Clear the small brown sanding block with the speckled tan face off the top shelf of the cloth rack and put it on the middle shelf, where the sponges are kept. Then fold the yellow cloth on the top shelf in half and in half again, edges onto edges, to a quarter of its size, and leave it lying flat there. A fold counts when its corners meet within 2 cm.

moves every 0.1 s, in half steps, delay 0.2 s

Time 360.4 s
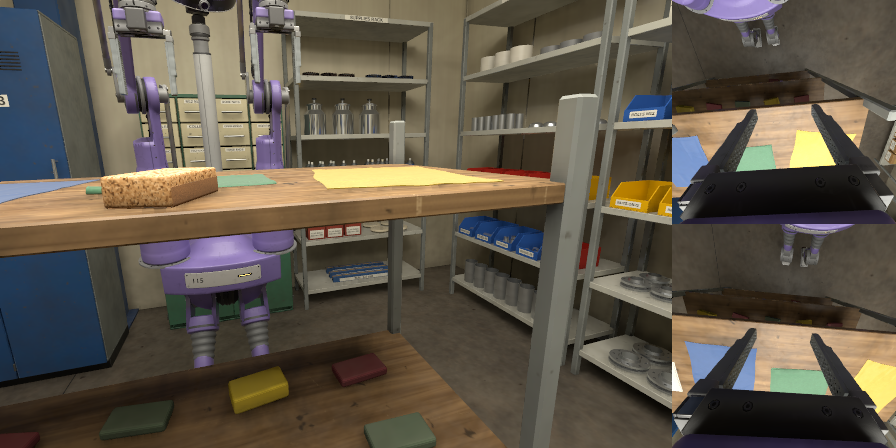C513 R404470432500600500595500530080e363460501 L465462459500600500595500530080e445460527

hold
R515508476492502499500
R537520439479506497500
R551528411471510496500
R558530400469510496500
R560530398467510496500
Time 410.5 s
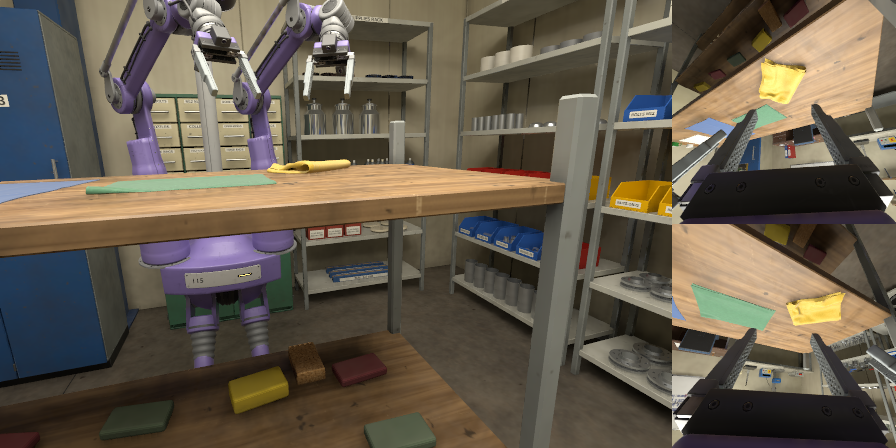C513 R449472429539578452577500563080e348459514 L493472447489581442598500481080e430459544

done
